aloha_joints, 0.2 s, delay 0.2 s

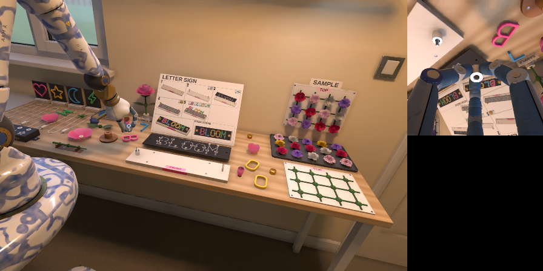R joints -7 17 -6 134 4 0 -34, 502 6 122, 48 -1 -88, 75 52 40, 11, tips 0 -13 146, 13 7 146, -12 7 146. Torso joints 517. Base. Camera -131 -561 550, 82 31 -48, 40 -91 8
[-0.129, 0.299, -0.107, 2.338, 0.078, 0.007, -0.587, 0.08, 0.000, -0.013, 0.146, 0.013, 0.007, 0.146, -0.012, 0.007, 0.146, 0.517, 0.000, 0.000, 0.000]

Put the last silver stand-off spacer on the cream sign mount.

[0.017, 0.273, -0.028, 2.333, 0.032, 0.032, -0.644, 0.00, 0.000, -0.002, 0.140, -0.003, -0.002, 0.136, 0.004, -0.001, 0.137, 0.517, 0.000, 0.000, 0.000]
